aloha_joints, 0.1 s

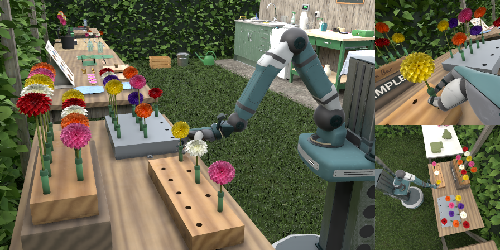R joints -5 25 128 -40 72, 644 84 40, 62 62 -47, 71 -71 -1, 4, tips 17 33 124, 16 59 126, 7 45 63. Torso joints 491. Base. Camera 717 1318 581, -7 -94 -34, -100 7 1
[-0.080, 0.435, 2.234, -0.705, 1.262, 0.04, 0.017, 0.033, 0.124, 0.016, 0.059, 0.126, 0.007, 0.045, 0.063, 0.491, 0.000, 0.000, 0.000]

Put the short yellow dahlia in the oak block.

[-0.079, 0.436, 2.233, -0.705, 1.262, 0.10, 0.016, 0.028, 0.124, 0.016, 0.065, 0.125, 0.007, 0.045, 0.064, 0.491, 0.000, 0.000, 0.000]
